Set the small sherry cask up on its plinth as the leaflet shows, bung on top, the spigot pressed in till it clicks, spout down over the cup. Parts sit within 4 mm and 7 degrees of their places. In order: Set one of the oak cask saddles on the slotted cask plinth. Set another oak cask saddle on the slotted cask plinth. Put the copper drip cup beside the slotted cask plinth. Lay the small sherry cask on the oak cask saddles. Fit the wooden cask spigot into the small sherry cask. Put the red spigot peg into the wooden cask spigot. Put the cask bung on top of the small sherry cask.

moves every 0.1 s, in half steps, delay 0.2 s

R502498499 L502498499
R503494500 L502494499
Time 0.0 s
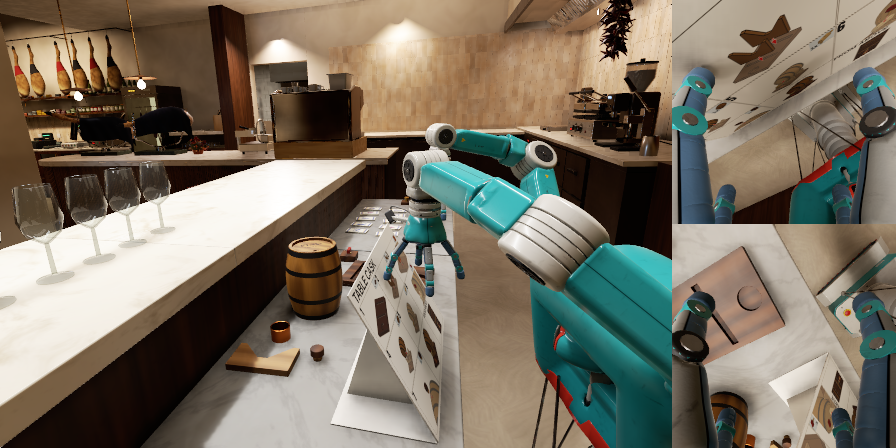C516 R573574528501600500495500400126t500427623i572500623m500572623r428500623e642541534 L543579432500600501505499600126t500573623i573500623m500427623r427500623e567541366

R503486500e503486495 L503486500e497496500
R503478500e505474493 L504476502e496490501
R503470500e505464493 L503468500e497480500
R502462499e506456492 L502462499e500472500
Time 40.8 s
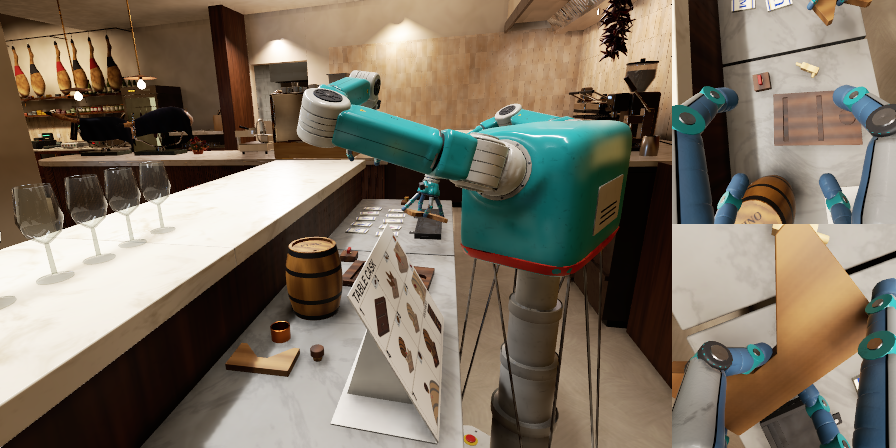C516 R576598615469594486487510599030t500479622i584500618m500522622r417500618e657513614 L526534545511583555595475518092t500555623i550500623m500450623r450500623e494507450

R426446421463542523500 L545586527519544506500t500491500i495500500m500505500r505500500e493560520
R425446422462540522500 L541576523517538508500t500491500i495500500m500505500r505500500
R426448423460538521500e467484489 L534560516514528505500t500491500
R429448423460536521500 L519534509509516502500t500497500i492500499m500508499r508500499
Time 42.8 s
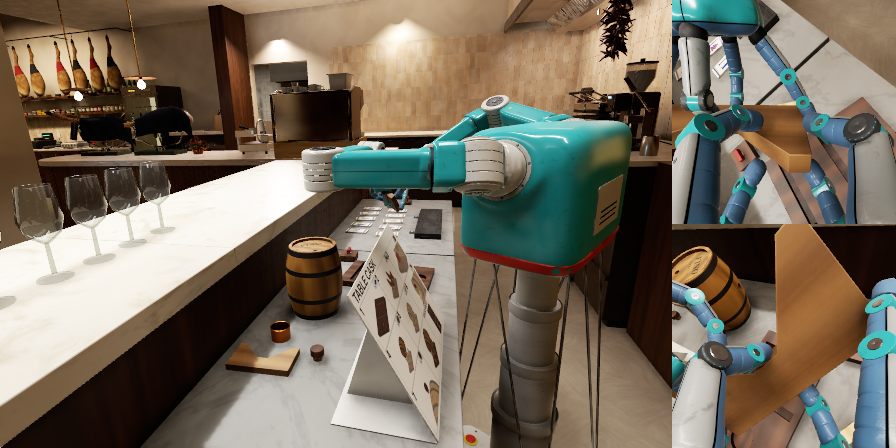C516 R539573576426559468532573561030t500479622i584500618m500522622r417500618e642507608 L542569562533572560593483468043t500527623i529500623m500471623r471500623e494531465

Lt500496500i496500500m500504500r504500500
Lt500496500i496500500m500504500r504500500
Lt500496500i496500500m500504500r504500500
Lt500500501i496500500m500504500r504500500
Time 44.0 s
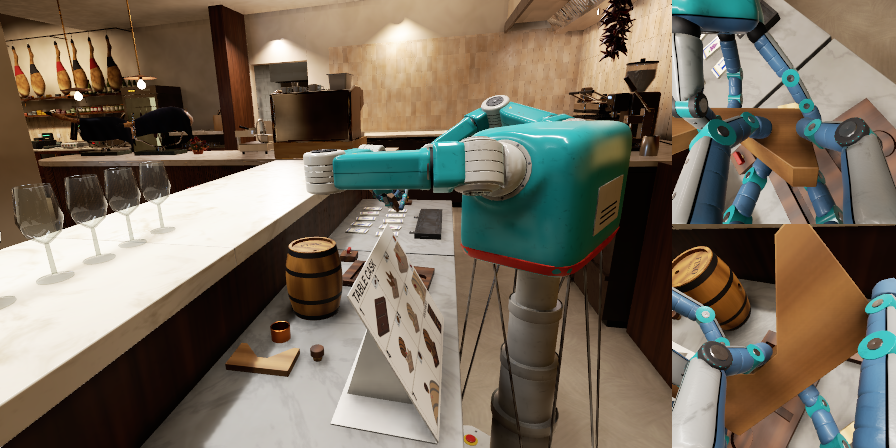C516 R539572576426559468532573561030t500479622i584500618m500522622r417500618e642507608 L542570563533572560593484469025t500522623i522500623m500483623r483500623e494531465

Rt500522487i501500499m500469482r503500502 Lt500473483i463500473m500534471r535500472
Rt500508497i501500500m500488496r501500501 Lt500473481i462500469m500536467r536500468
Rt500499500m500501500r501500500 Lt500474482i462500470m500535468r536500469
Rt500498500m500502500r500500499
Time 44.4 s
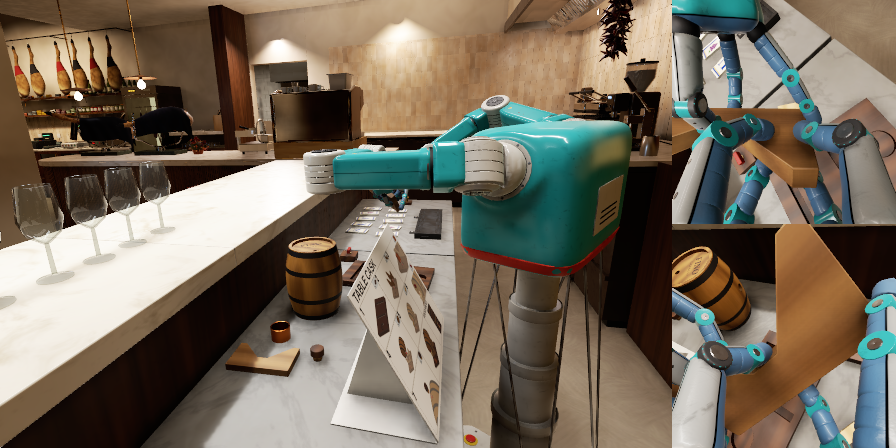C516 R539572576426559468532573561030t500479622i584500618m500522622r416500618e642507608 L542570563533572560593484469019t500518622i519500622m500486622r486500622e494531465

Rt500497500m500503500r501500500 L503496500500502500500t500475483
Rt500497500i499500501m500503500
Rt500488500i505500496m500512500r497500498
R501498499t500487500i508500494m500513500r495500496
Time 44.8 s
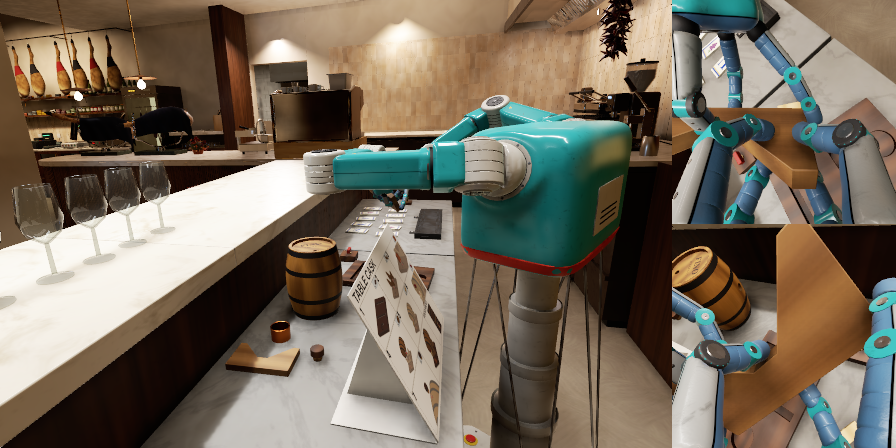C516 R539572576426559468532573561037t500475623i585500618m500526623r416500617e642507608 L542570563533573560593484468019t500518622i519500622m500486622r486500622e495531465

Ri505500496r489500492
Rm500505500
Ri508500493
hold
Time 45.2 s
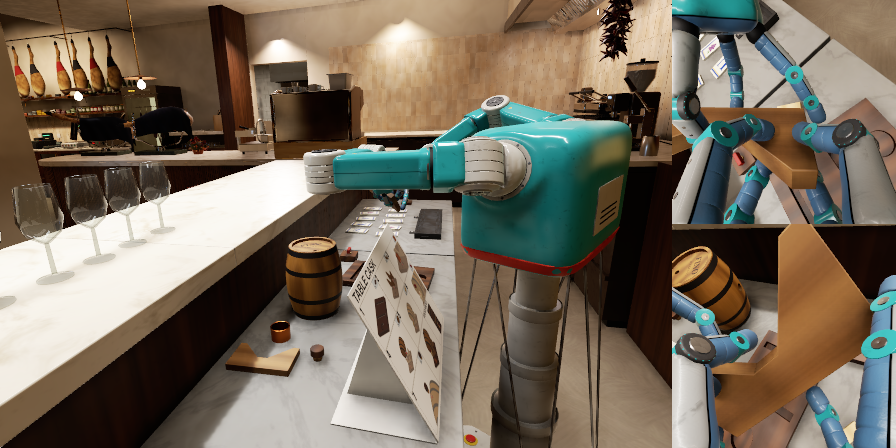C516 R539572576426559468532573561062t500462623i588500615m500538623r408500612e642507608 L542570563534573560593483468019t500518622i519500622m500486622r486500622e495531465

hold
Ri505500496r499500499
Ri502500498
Ri503500497
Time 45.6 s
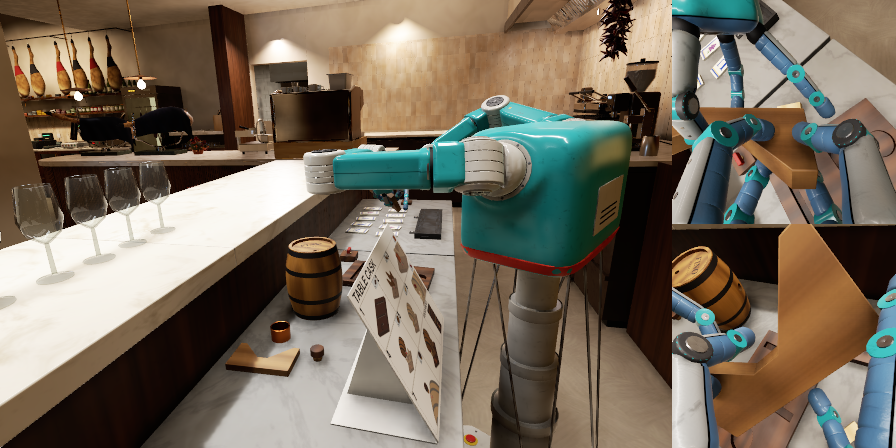C516 R539573576426559468532573561063t500462623i593500612m500539623r405500609e642507608 L542570563534573560593483468019t500518622i519500622m500486622r486500622e495531465

L498500496500500503500
L487514491498508514500
L474532485493516526500
L462548480489522536500
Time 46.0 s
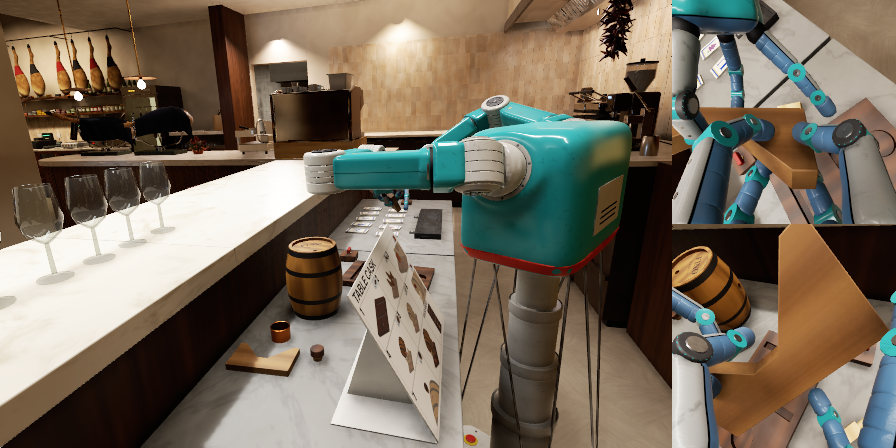C516 R539573576426559468532573561063t500462623i595500609m500539623r404500608e642507608 L542571563533573559593485467019t500518622i519500622m500486622r486500622e494531465

L455558476487528542500
L450564475483532543500
L450564475481534542500
L452564476480534541500
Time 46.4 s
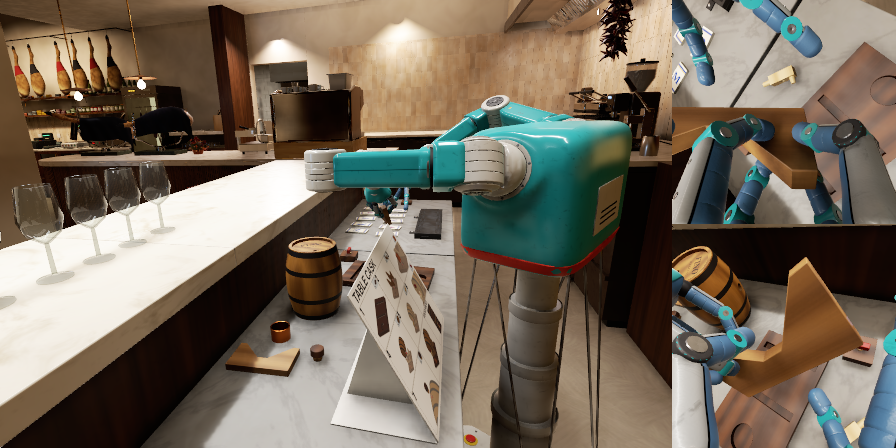C516 R539573576426559468532573561063t500462623i596500608m500539623r404500608e642507608 L533583558521586548587506451019t500518621i519500622m500486622r486500622e495530467

L450564475477536541500
R506492500 L450564475475536537500
R511488502 L450564475475536534500
R525478509 L458560478476534530500
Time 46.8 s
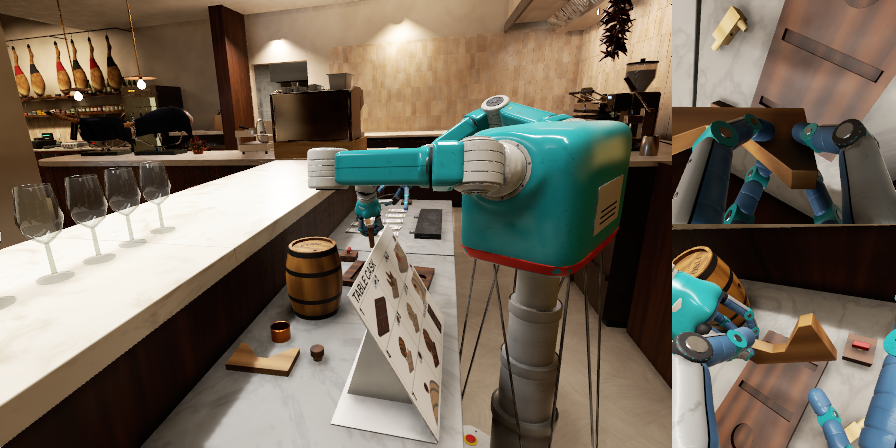C516 R539572576426559468532573561063t500462623i596500608m500539623r404500608e642507608 L521598553503596529566520428019t500518621i519500622m500486622r486500622e497531471

R539468513 L463554481477530525500
R549462517 L477544487485520516500
R548462519 L487532491492510509500
R530474511 L495516493496504504500
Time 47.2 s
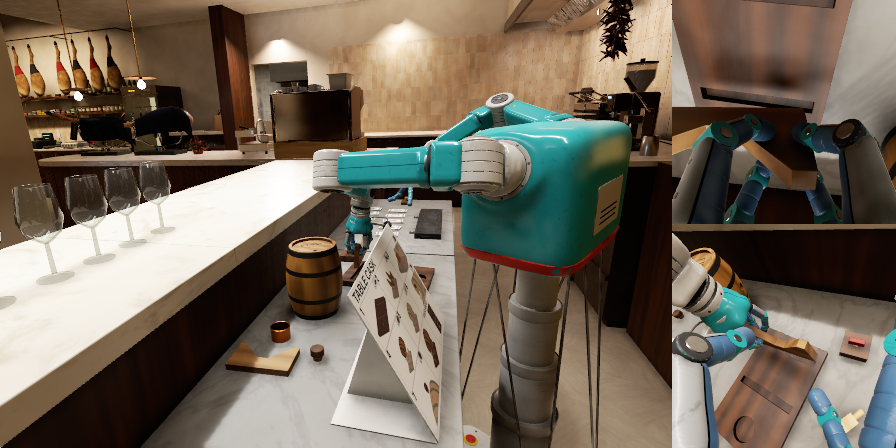C516 R546567580426559468532573561063t500462623i596500608m500539623r404500608e651504610 L511612548488598513542517411019t500518621i519500622m500486622r486500622e499534476

R511488502
hold
hold
hold
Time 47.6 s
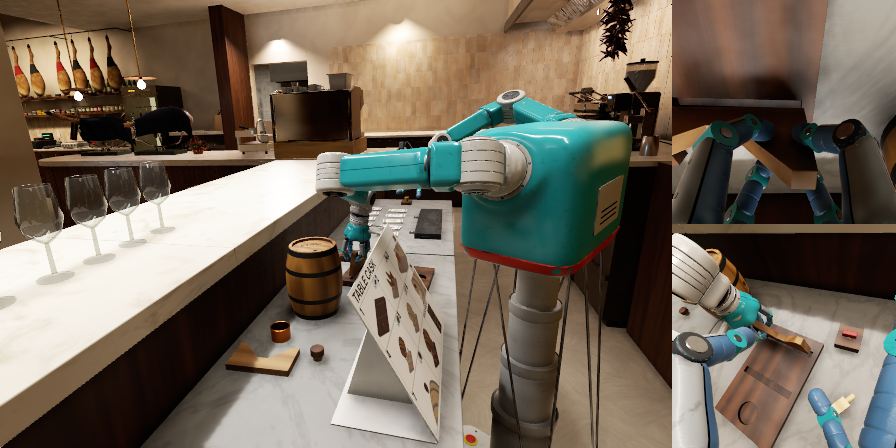C516 R550564581426559468532573561063t500462623i596500608m500539623r404500608e656503611 L510615548486598511540516410019t500518621i519500622m500486622r486500622e500535477

hold
Lt500476484i462499469m500536467r535499469
hold
hold
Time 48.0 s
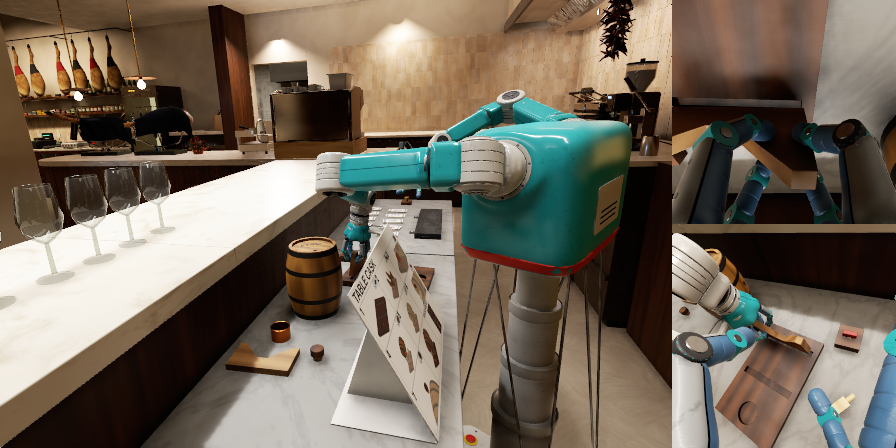C516 R550564581426559468532573561063t500462623i596500608m500539623r404500608e656503611 L510615548486598511540516410019t500518621i519500622m500486622r486500622e500535477

L504500501503500500500i462499469r535499469
L506504502506502502500i462499469r535499469
L504506501i462499469r535499469
L501504499503500503500i462499470r535499470
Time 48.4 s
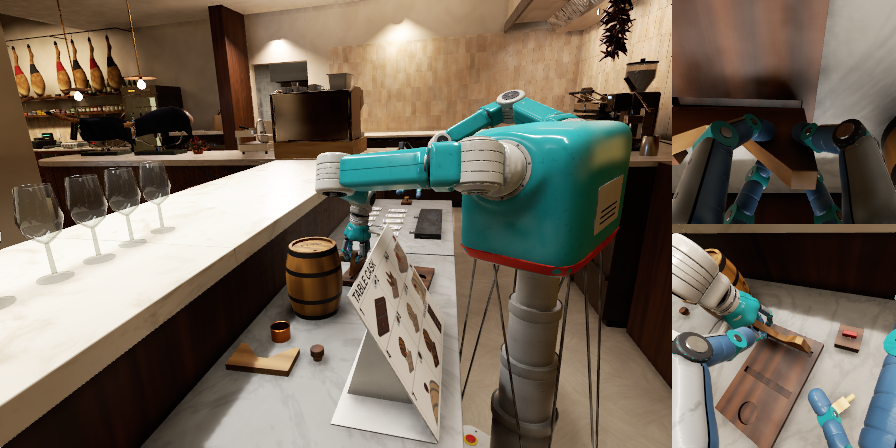C516 R550564581426559468532573561063t500462623i596500608m500539623r404500608e656503611 L510615548486598512540517410019t500518621i519500622m500486622r486500622e500536477

L501504499i462499470r535499470
L501504499i462499470r535499470
L504502496i462499470r535499470
L505500491i462499470r535499470
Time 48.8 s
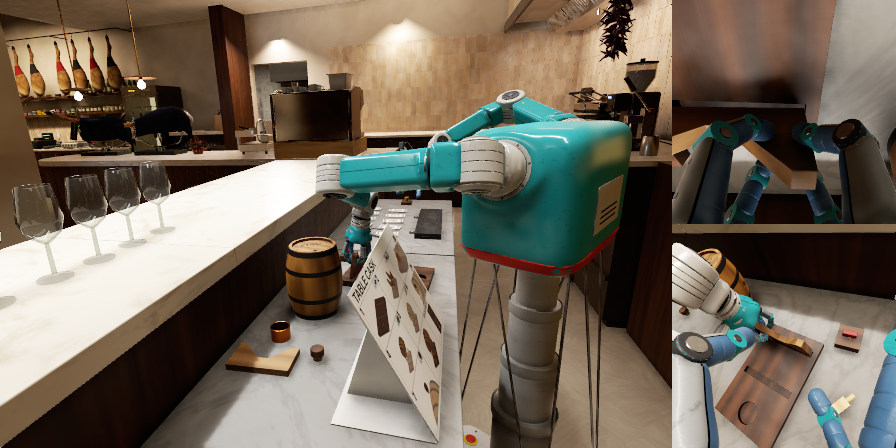C516 R550564581426559468532573561063t500462623i596500608m500539623r404500608e656503611 L511617548484598514540519410019t500518621i519500622m500486622r486500622e500537477

L500500492498500493500i462499470r535499470
L493500499494502486500t500476485i462499470r535499470
L492502503491502484500i462499470r535499470
L492504503491500484500i462499470r535499470
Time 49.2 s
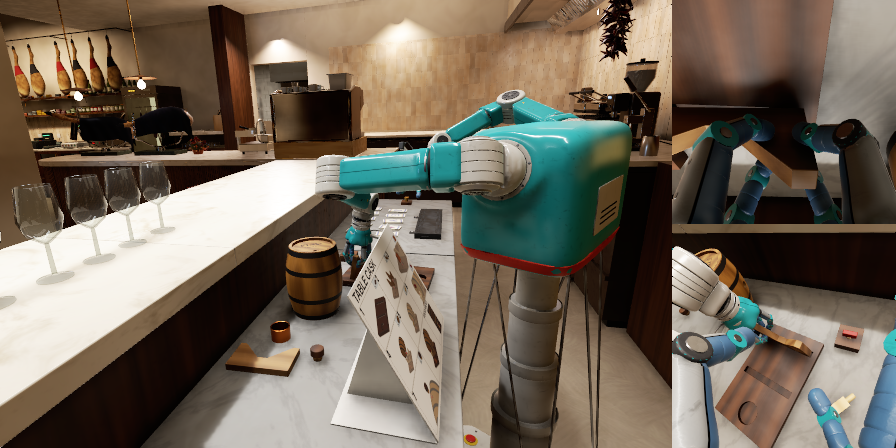C516 R550564581426559468532573561063t500462623i596500608m500539623r404500608e656503611 L511617547488598513540517410019t500518621i519500622m500486622r486500622e499537476

L493506505489500488500i462498470r535498470
L496506504490500494500i462498470r535498470
L499508504494500498500i462498470r535498470
L499508501i462498470r535498470
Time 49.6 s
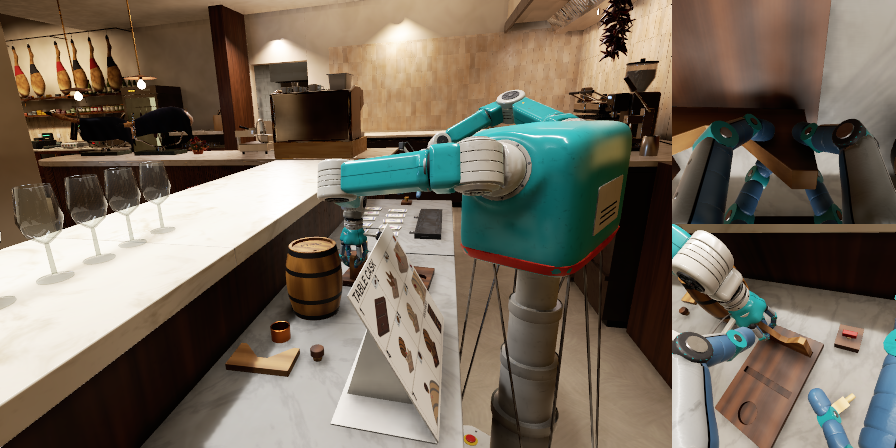C516 R550564581426559468532573561063t500462623i596500608m500539623r404500608e656503611 L509619549498600505541506409019t500518622i519500622m500486622r486500622e501540479

Li462498470r535498470
L501500499500500500500i462498469r535498470
Li462498469r535498470
Li462498469r535498470
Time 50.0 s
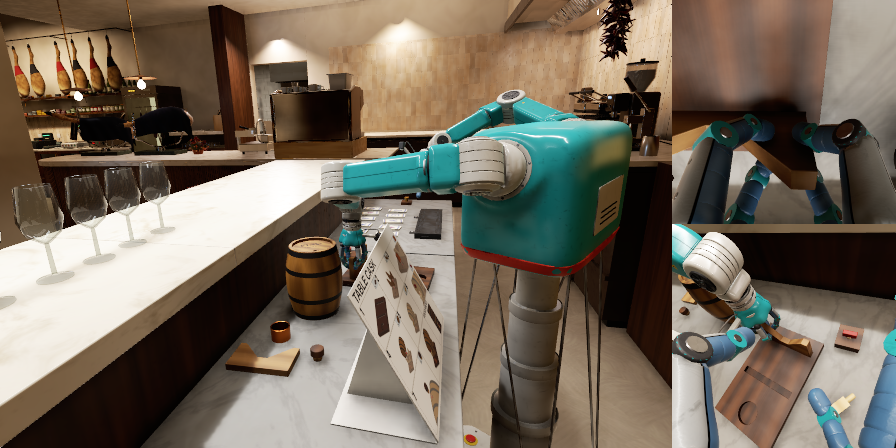C516 R550564581426559468532573561063t500462623i596500608m500539623r404500608e656503611 L509620549499600504541504409019t500518622i519500622m500486622r486500622e502541480

Rt500499500 Li462498469r535498470
Rt500494502i497500503m500505502r503500503 Li462498469r535498470
Rt500485503i490500508m500516503r510500508 Li462498469r535498470
Rt500476502i482500512m500527501r518500512 Li462498469r535498470
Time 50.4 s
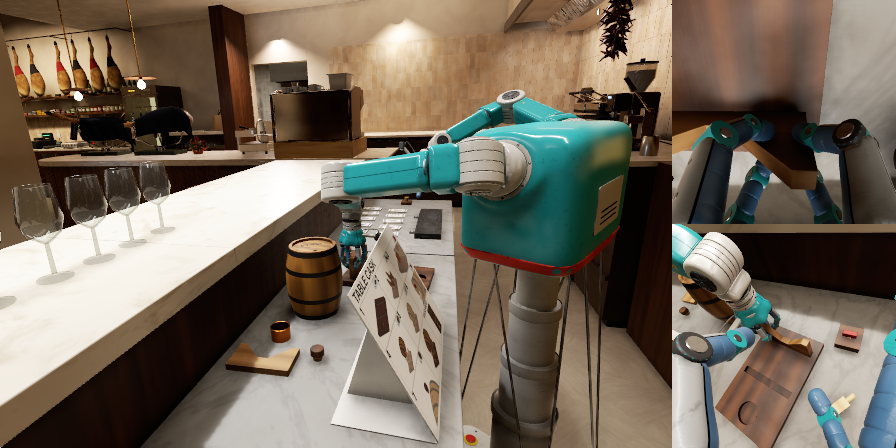C516 R550564581426559468532573561064t500461623i596500608m500539623r404500608e656503611 L509620549499600504541504409019t500518622i519500622m500486622r486500622e502541480

Rt500473499i480500512m500528498r520500512 Li462498469r535498470
Rr515500508 Li462498469r535498470
Rt500490498i492500504 Li462498469r535498470
Rt500497499 Li462498469r535498470
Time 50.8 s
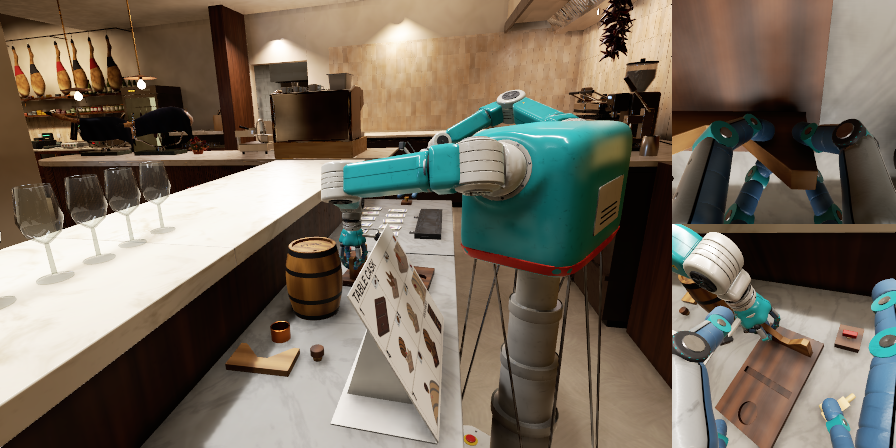C516 R550564581426559468532573561125t500430624i576500622m500569624r424500622e656503611 L509620549499600504541504409019t500518622i519500622m500486622r486500622e502541480

Li462498469m501536466r535498470
Lt500481490i469498479m501530477r529498480
Lt500493497i488499495m500512494r511499495
L501498499t500501500i501500500m500499500r499500500
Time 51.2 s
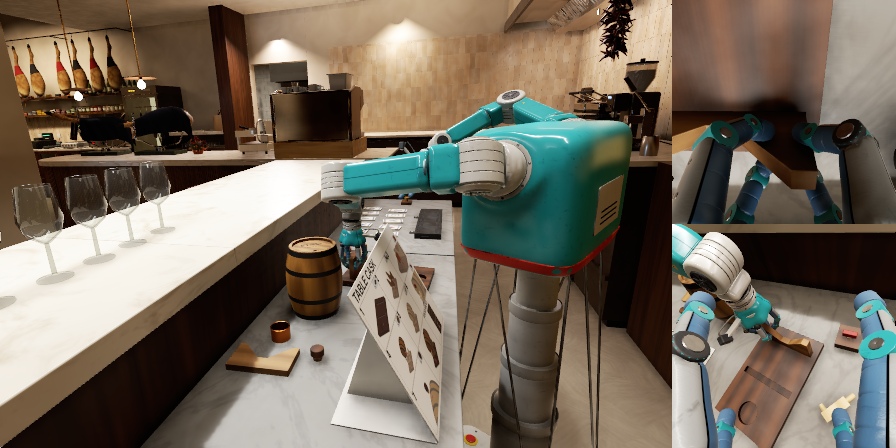C516 R550564581426559468532573561126t500427624i573500623m500572623r427500623e656503611 L509620549499600504541504409019t500518622i519500622m500486622r486500622e502541480

Lt500502500i502500500m500498500r498500500
L501496499t500503500i503500500m500497500r497500500
L501490499t500503500i504500500m500496500r496500500
L500482500t500513500i513500500m500483500r483500500
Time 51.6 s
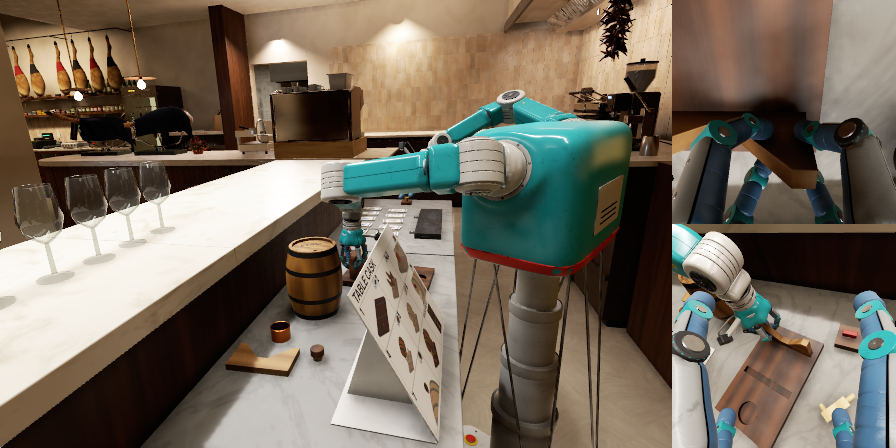C516 R550564581426559468532573561126t500427623i573500623m500572623r427500623e656503611 L509620549499600503541504409024t500521622i521500623m500483623r483500622e502541480

L500468500t500518500i516500500m500479499r480500500
L503456500t500512500i511500500m500484500r485500500
L503452500t500504500m500492500
L500456500
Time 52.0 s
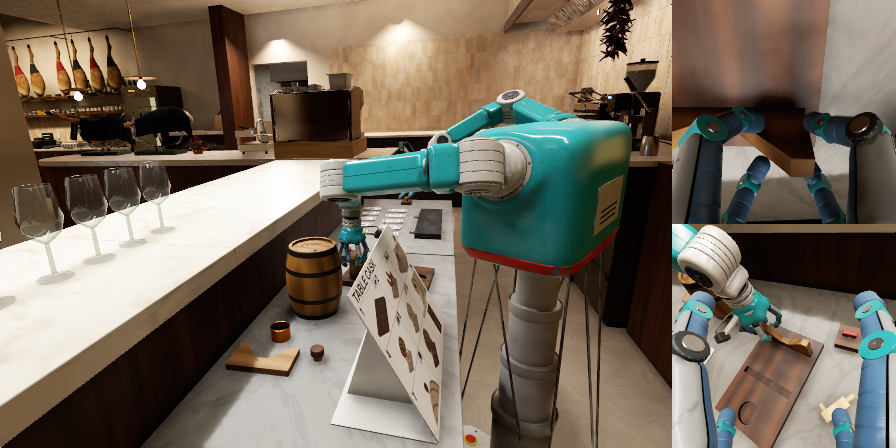C516 R550564581426559468532573561126t500427623i573500623m500572623r427500623e656503611 L509616549499600504541504409055t500536622i534500623m500468623r468500623e501537480

L500472500
hold
hold
hold
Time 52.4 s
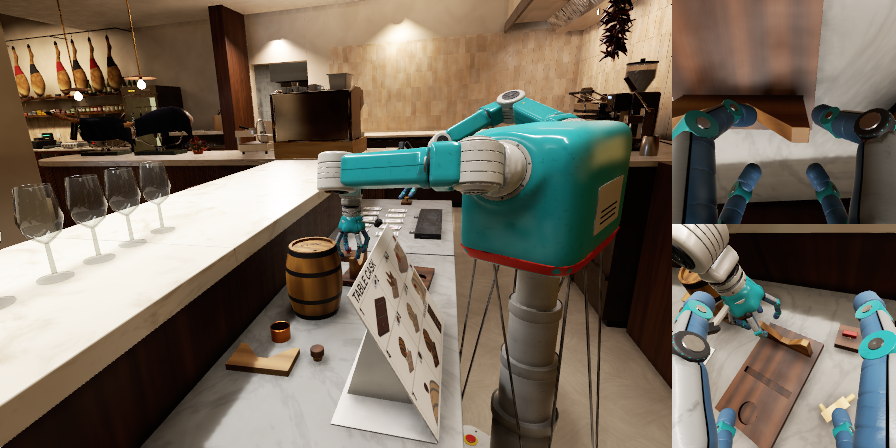C516 R550564581426559468532573561126t500427623i573500623m500572623r427500623e656503611 L509609549499600504541504409060t500537622i537500623m500463623r463500623e500534479

hold
hold
L500498497
hold
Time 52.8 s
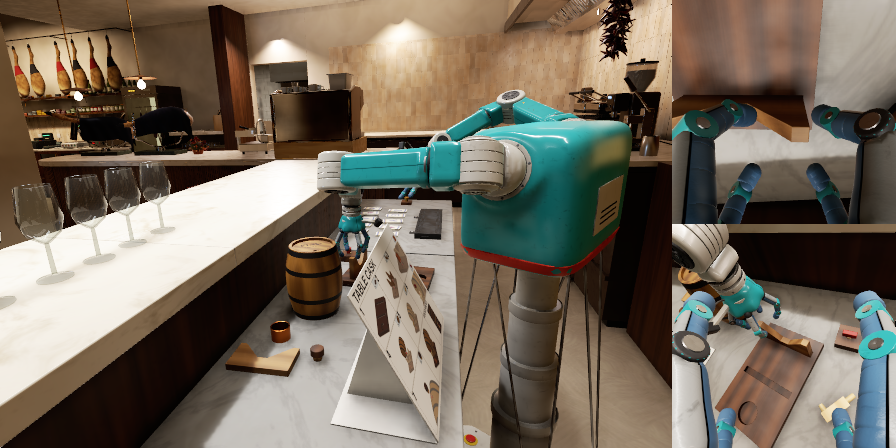C516 R550564581426559468532573561126t500427623i573500623m500572623r427500623e656503611 L509609549499600504541504409060t500537622i537500623m500463623r463500623e500534479

L501498499
hold
hold
Lt500500501i501500500r499500501
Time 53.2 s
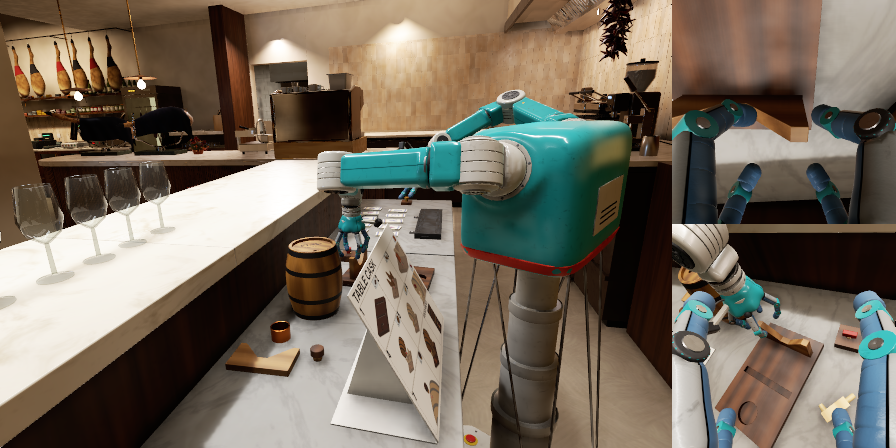C516 R550564581426559468532573561126t500427623i573500623m500572623r427500623e656503611 L509609549499600504541504409060t500537622i537500623m500463623r463500623e500534479

Lt500505502i509500502m500495502r491500502
Lt500516503i525500502m500483503r475500502
Lt500526502i541500496m500472502r460500496
Lt500528499i547500486m500471499r453500486
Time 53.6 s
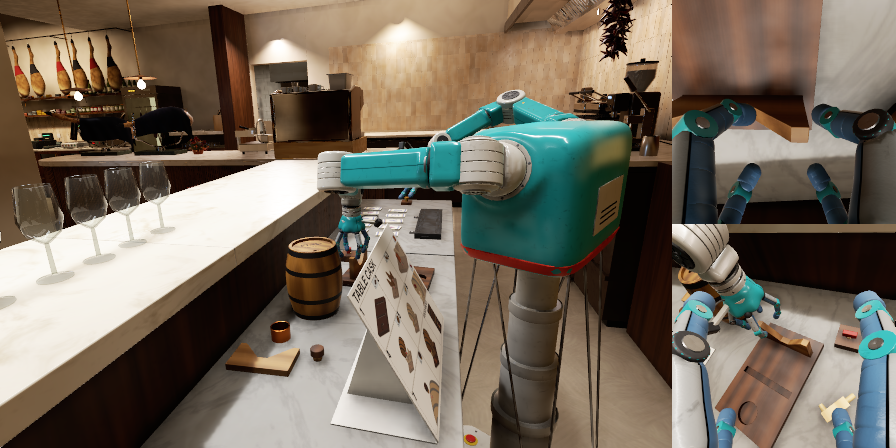C516 R550564581426559468532573561126t500427623i573500623m500572623r427500623e656503611 L509609549499600504541504409066t500540624i542500624m500460624r458500624e500534479

Li531500487m500480497r470500488
Lt500510497i519500488r485500491
Li509500493r491500493
Lr493500494
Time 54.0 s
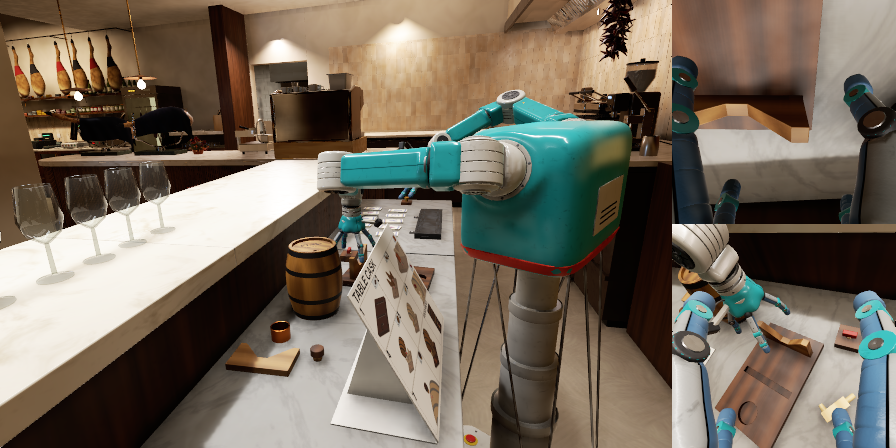C516 R550564581426559468532573561126t500427623i573500623m500572623r427500623e656503611 L509609549499600504541504409126t500570624i589500614m500430624r412500615e500534479

L500492497499498501500t500496500i503500498m500503499r495500496
L497464497499488507500t500487500m500511500
L493432496499478516500t500487500m500511500
Re500500500 L488406489500466521500t500490500m500511500e497430495
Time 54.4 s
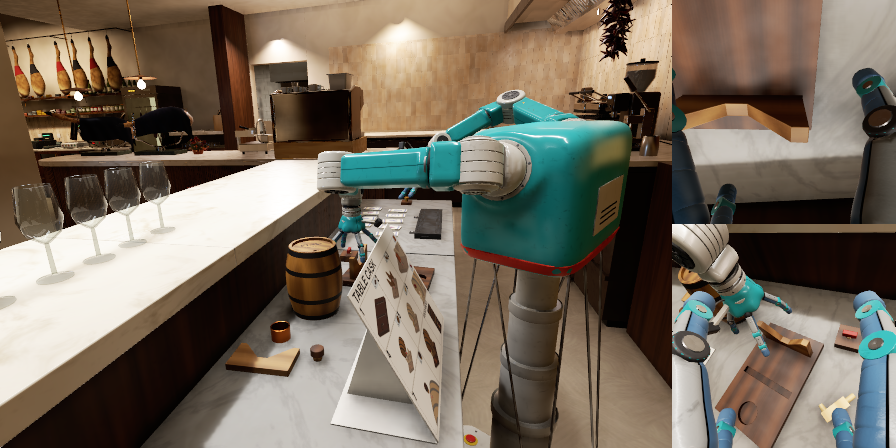C516 R550564581426559468532573561126t500427623i573500623m500572623r427500623e656503611 L509608549498600503542504409125t500569623i596500608m500431623r404500609e500532479

L484396475500458521500t500494500m500511500
L482394457502452515500t500496500m500511500
L479404439506448508500t500496500m500511500
L480418418508446500500t500494500m500511500
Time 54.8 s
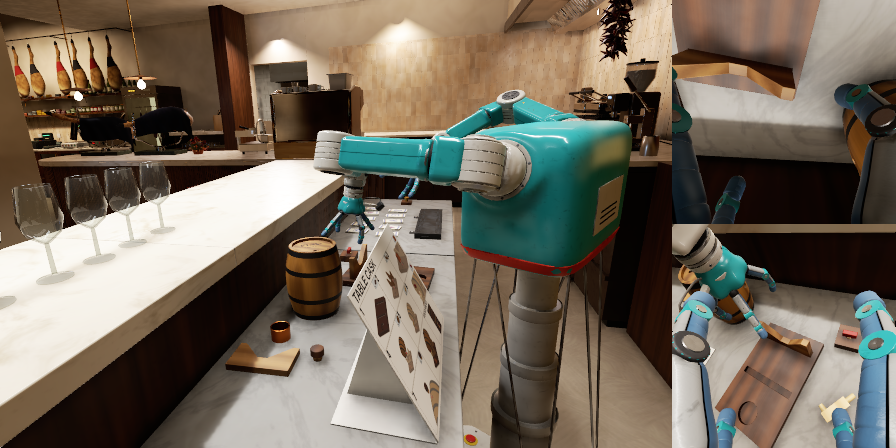C516 R550564581426559468532573561126t500427623i573500623m500572623r427500623e656503611 L505586544482598500567513427095t500555623i596500609m500447624r404500609e499517475

L479432403508446491500t500493500m500511500
L477446394509446484500t500492500m500504500
L474458388507446480500t500492500m500504500
L467472387505446483500t500492500e499482378
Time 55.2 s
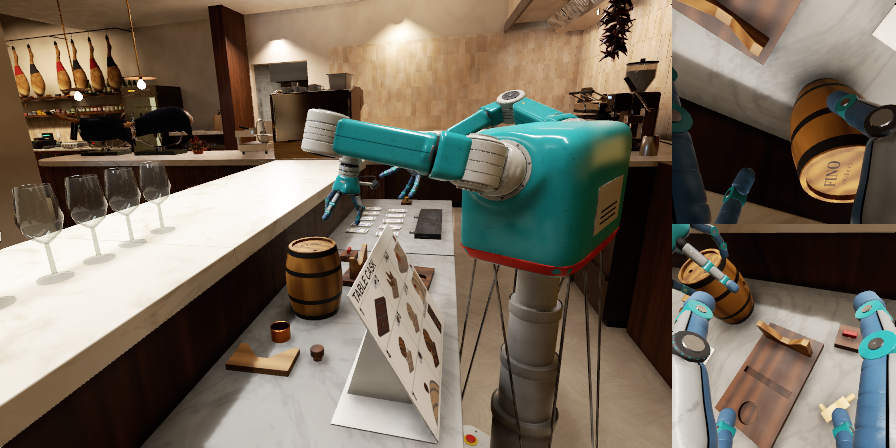C516 R550564581426559468532573561126t500427623i573500623m500572623r427500623e656503611 L501572527485599500589513456077t500549623i596500609m500458624r404500609e494509453

L461482388505446486500t500500499m500507499
L455498391507446493500t500490498i498500502m500520495r503500503
L454516392507446498500t500496500i499500500m500505499r501500500
L457534395509446502500t500498501i500500499m500495501r500500499
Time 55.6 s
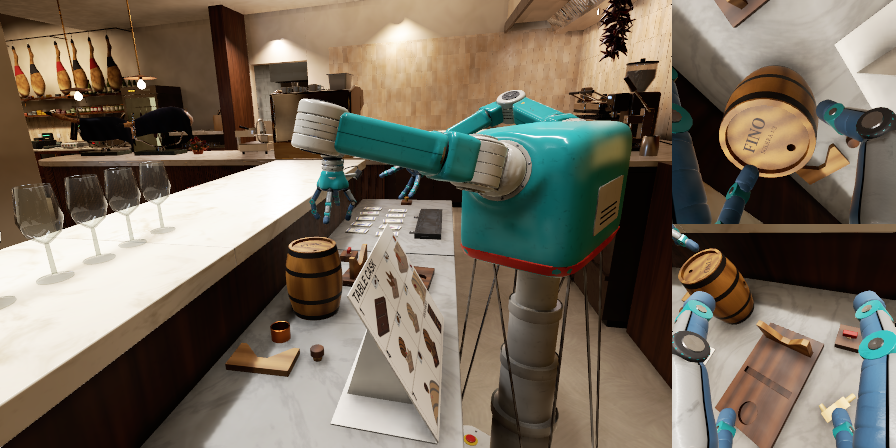C516 R550564581426559468532573561126t500427623i573500623m500572623r427500623e656503611 L493567503497600503600503496066t500542623i596500609m500463623r404500609e495506427

L463546397513448504500i502500498
L470554398511450502500i502500498m500493501r497500497
L473562398510450501500i502500498r497500497
L473568404506452500500i502500498
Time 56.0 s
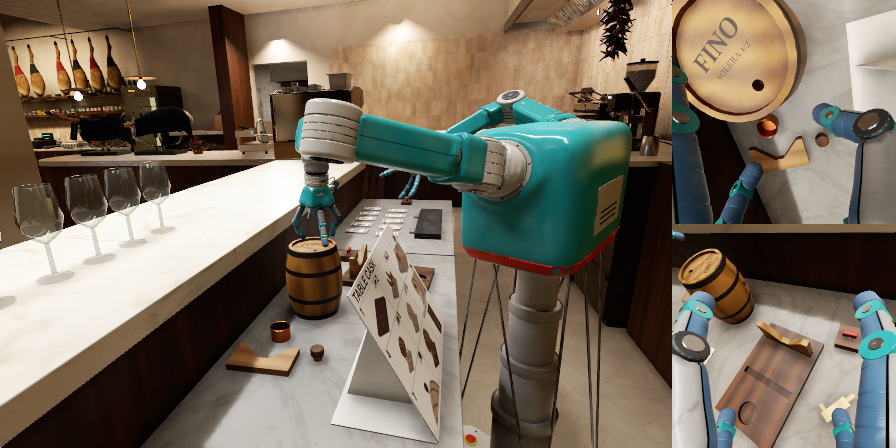C516 R550564581426559468532573561126t500427623i573500623m500572623r427500623e656503611 L484576481494599509594503535062t500539623i594500611m500463623r407500612e503508405

L471572407504452498500i502500498
L465574413503450497500i502500498
L460578419501450496500
L453580429498450496500i504500496r495500495
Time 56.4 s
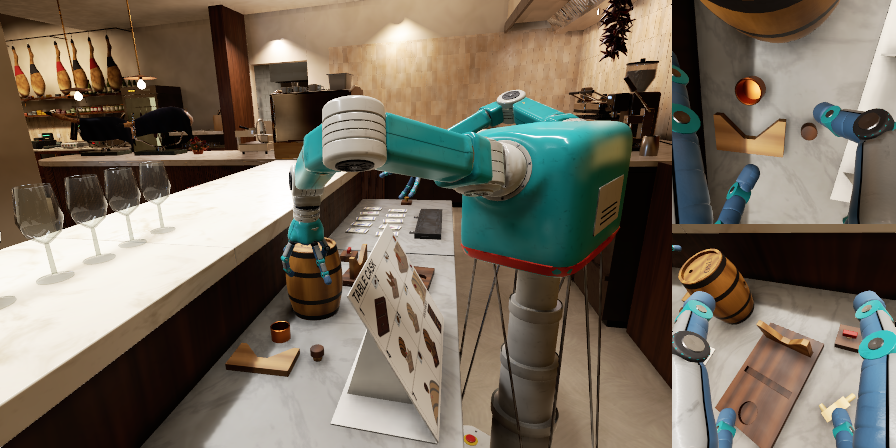C516 R550564581426559468532573561126t500427623i573500623m500572623r427500623e656503611 L477591460491599511574499567064t500539624i592500612m500461623r408500612e510508395

L445582438497450495500
L442580448496454496500r497500497e468530533
L442574454494458498500r497500497
L450560466496466499500
